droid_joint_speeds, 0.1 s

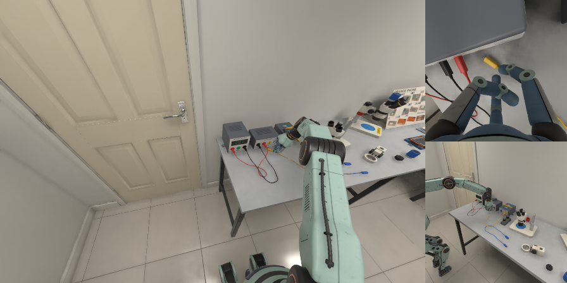R joints 36 68 41 29 62 90, 594 -358 794, 26 23 -94, -70 -62 -34, 20, tips 0 28 99, 12 7 147, -12 7 147. Torso joints 247. Base. Camera 54 192 1498, 70 -16 -70, -22 -98 0

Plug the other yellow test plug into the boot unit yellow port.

[-0.03, 0.05, -0.06, -0.01, 0.00, 0.04, 0.86, 0.000, 0.000, 0.000, 0.000, 0.000, 0.000, 0.000, 0.000, 0.000, 0.000, 0.000, 0.000, 0.00]
